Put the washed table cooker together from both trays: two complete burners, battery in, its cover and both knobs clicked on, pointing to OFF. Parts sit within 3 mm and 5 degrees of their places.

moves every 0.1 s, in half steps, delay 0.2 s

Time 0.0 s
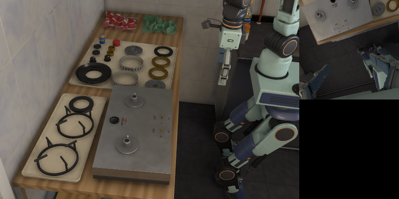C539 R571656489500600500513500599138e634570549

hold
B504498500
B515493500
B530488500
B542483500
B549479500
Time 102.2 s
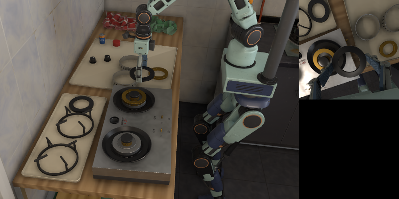C539 R500706550501600500512500599115e569584557

R483524432498492502500
R487528452
R493526475
R498520488
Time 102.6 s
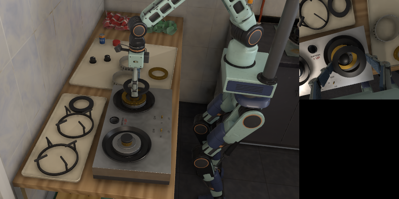C539 R495710532500600501504499600115e564590550

R499510496
hold
R500500502
hold
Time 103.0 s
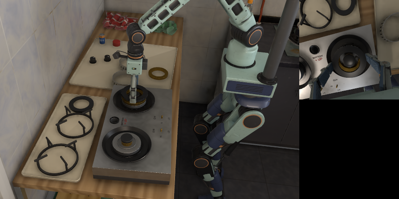C539 R494714530500600500504500600115e563591549

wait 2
R500500500
R498504500
R496508501
R498510500
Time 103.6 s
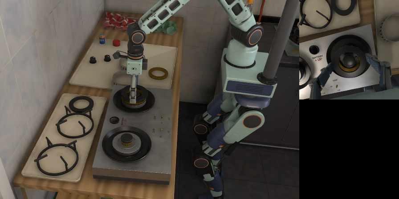C539 R494714530500600500504500600115e563592549

R500510500
R500508500
R500508500
R500510500
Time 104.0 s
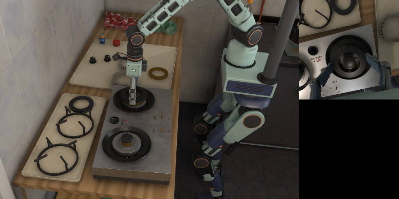C539 R494717530500600500504500600115e562593549

R500508500
hold
hold
R500502500500500500510
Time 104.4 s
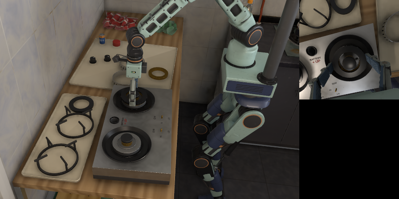C539 R494718530500600500504500600115e561593549

hold
hold
hold
R500490502
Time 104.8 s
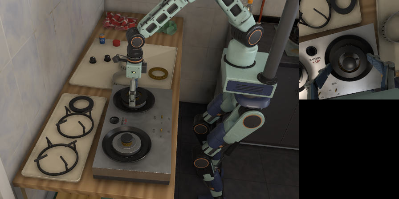C539 R494718530500600500504500600125e561593549

R500472502
R500464508
R498464521
R496474544
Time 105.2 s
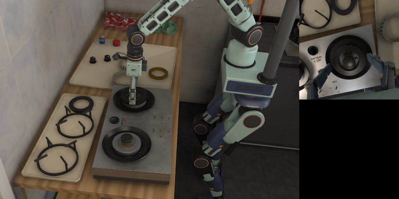C539 R494713531500600500504500600125e563591550

R495482568
R493492591500500500503
R490498606
R492506614500500500504
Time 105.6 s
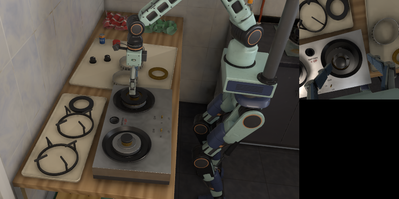C539 R493709545500600500504500600126e564588557

R492512616
R491516620502500500503
R490518616
R492522614e477514541
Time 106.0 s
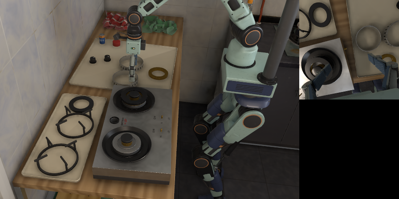C539 R491712570500600500504500600134e561588567

R492524616e474518544
R490526616500500500505e473522548
R492530616
R491532612
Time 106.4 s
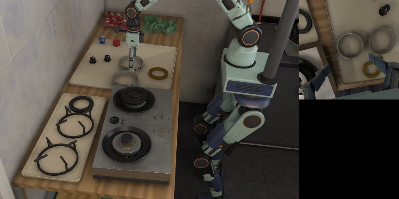C539 R489717596500600500503500600138e556592578

R491536610
R491538600
R493538589
R496538572
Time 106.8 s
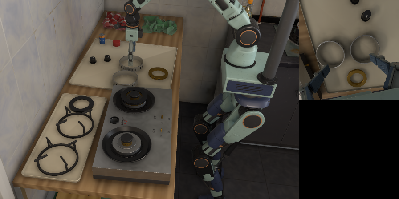C539 R487725619501600499503501600138e549599591

R496538554
R497534535
R498526519
R500516508
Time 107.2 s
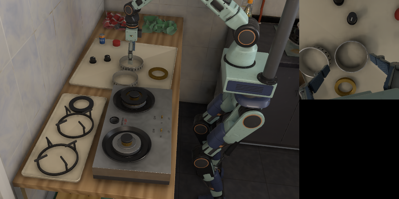C539 R486733632501600499503501600138e545607599

hold
hold
hold
R500512498
R498526498
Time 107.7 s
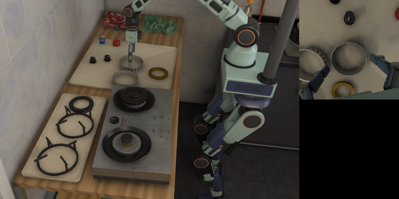C539 R486735633500600500503500600138e545608600

R498530498
R500528500
R500522500
R500516500500500500488
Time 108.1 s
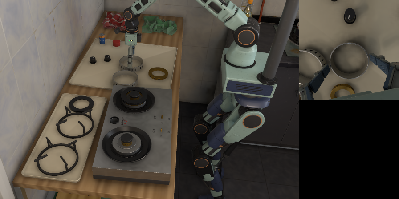C539 R486740633500600500503500600138e543611600

hold
R502502500
hold
hold
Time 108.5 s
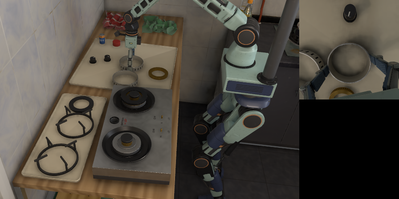C539 R486743633500600500503500600133e542613601

R500500500500500500492
R500498500
R500480500
R500458500
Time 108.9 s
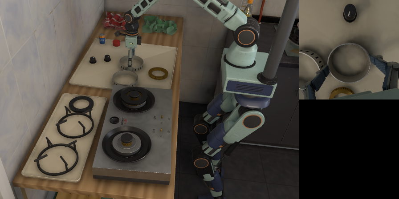C539 R486743633500600500503500600133e542612601

R500446500
R501444494
R501448475
R503450453
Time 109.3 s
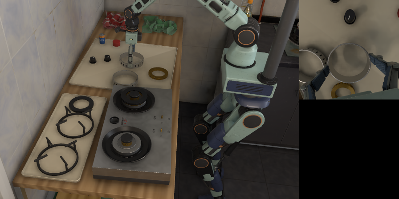C539 R486734633500600500503500600132e546606599

R506452426
R508454405
R509458390
R510460382
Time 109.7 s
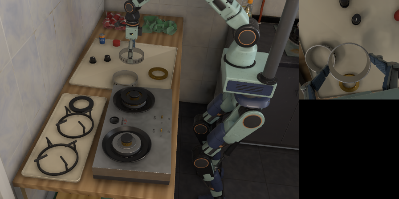C539 R487723620500600500503500600132e551597589

R511464378
R511468380e527474438
R510472376
R510476376
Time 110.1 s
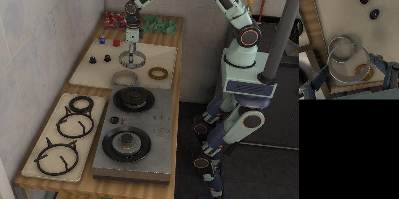C539 R489715595500600500503500600132e558590576

R509480380
R509482378
R509486378
R510490376
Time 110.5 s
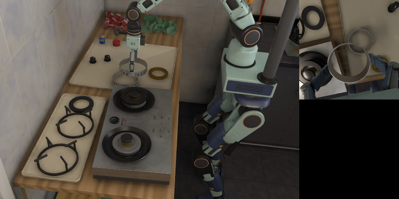C539 R491709568500600500504500600132e563587564

R509496388
R508504403
R507510419
R505518440
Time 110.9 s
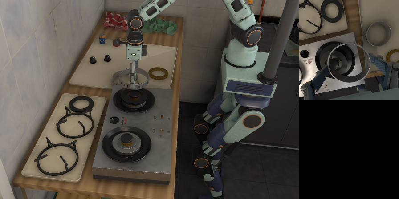C539 R493708542500600500504500600132e565588554

R503520463
R502522481
hold
hold
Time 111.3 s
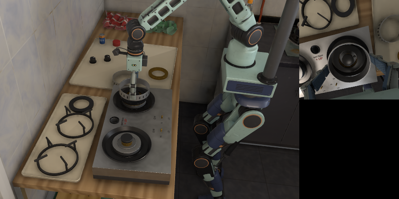C539 R494712530500600500503500600132e563591550

hold
R500500500
hold
R498504500
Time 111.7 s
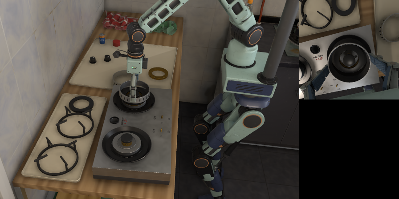C539 R494713530500600500503500600132e563591550

R498506500500500502500
R500508500
R500510500
R500510500
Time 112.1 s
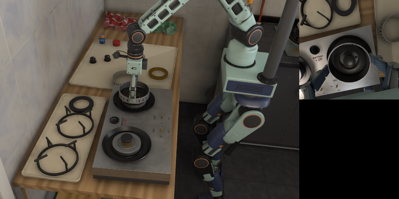C539 R494714530499600500503500600132e563591550

R500510500
R500510500
R500510500
R500510500
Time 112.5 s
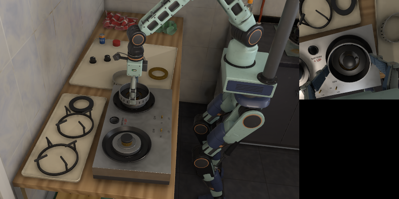C539 R494716530499600500503500600132e562592549

R500510500
R500510500
R500510500
R500510500
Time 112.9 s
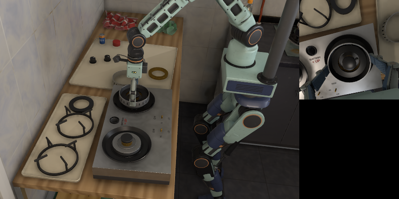C539 R494719530499600500503500600132e561593549

R500510500
R500512500
R500510500
R500510500
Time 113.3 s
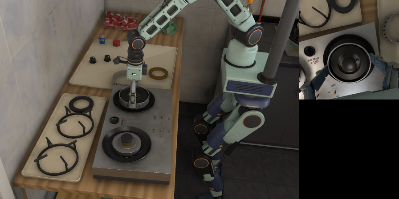C539 R494721530499600500503500600132e560594548

R500508500
R500506500
hold
hold
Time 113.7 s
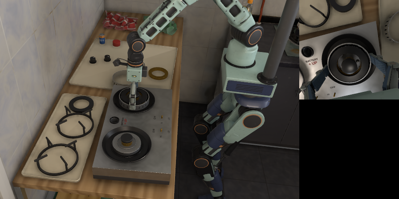C539 R494723530499600500503500600132e559595548

R500500500500500500510
hold
hold
hold
R500490500
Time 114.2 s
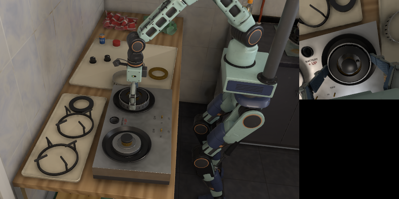C539 R494723530499600500503500600138e559595548

R500470500
R501456504
R504456511
R510466531
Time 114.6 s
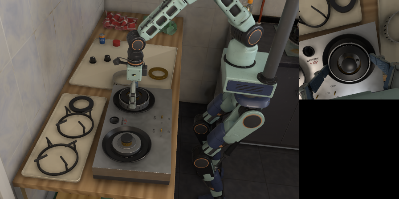C539 R494719530499600500503500600138e561592549

R519474555
R528480580500500500494
R536488599e528468541
R537498609500500498491e524474542
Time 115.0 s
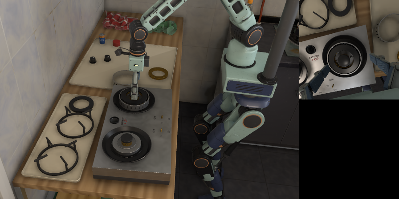C539 R497712539499600500503500600138e567586556

R541506614
R542512620502500500495
R541518618502500500500
R540524612502500498496
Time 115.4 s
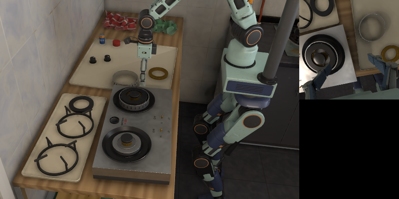C539 R506712563499600499503501600128e572581566

R541528614
R538534613
R537540609
R533544597
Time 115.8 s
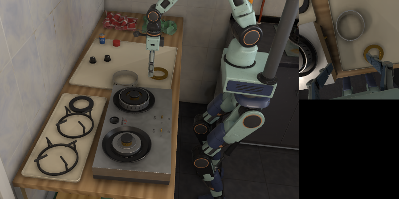C539 R515717589500600499503501600120e571580577

R529548588
R523550565
R517550548
R509542527
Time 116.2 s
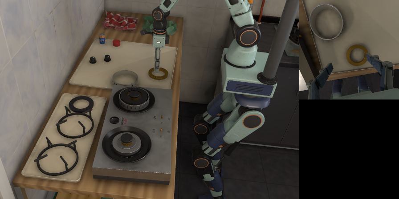C539 R522727609500600499503501600120e565585588

R505532513
R501518504
R500508500
hold
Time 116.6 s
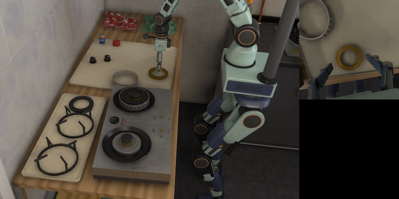C539 R524736614500600500503500600120e561589592

hold
hold
R500516500
R500532498
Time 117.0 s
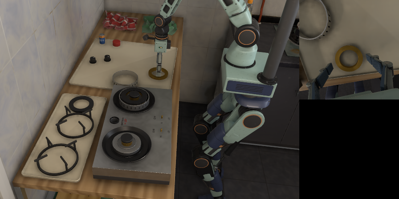C539 R524736614500600500503500600120e561589592

R498532498
R498522500
R502512500
hold
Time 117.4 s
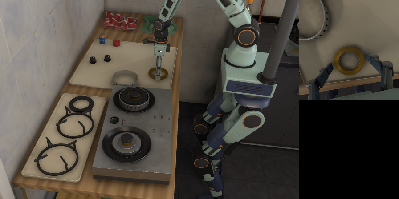C539 R524742614500600500503500600120e557593594

hold
R500500500500502500479
hold
hold
